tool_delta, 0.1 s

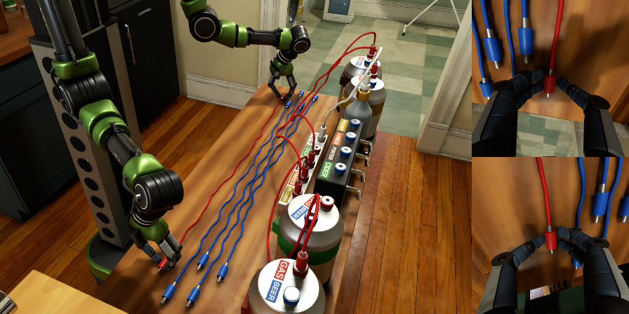R -171 728 513, 18 98 -9, 89 -20 -41, 18, tips 0 -18 144, 12 18 146, -12 17 147. L 188 728 1293, 12 99 -6, -91 13 40, 20, tips 0 19 145, 12 -17 147, -12 -18 147. Base. Camera 747, 0 63 78, 100 0 0

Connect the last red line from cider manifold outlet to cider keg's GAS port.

R500498510499500500494t500502501i500496500m500495500 L501501510501500500493t500497501i500505500m500505500 B500500500
